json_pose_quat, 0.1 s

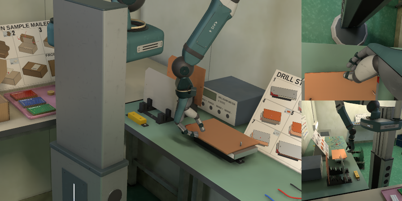R 243 -182 97, 48 -54 -70, -44 54 -72, 13, tips 15 33 125, 21 60 125, 4 61 125. Base. Camera -1028 -1142 849, 67 63 -38, 70 -72 5
{"arm": {"position": [0.243, -0.182, 0.097], "rotation": [0.145, -0.312, 0.867, -0.362], "gripper": 0.013, "thumb": [0.015, 0.033, 0.125], "index": [0.021, 0.060, 0.125], "middle": [0.004, 0.061, 0.125]}, "base": [0.000, 0.000, 0.000]}

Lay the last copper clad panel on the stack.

{"arm": {"position": [0.248, -0.177, 0.107], "rotation": [0.144, -0.319, 0.868, -0.353], "gripper": 0.015, "thumb": [0.015, 0.032, 0.124], "index": [0.021, 0.062, 0.125], "middle": [0.004, 0.062, 0.125]}}
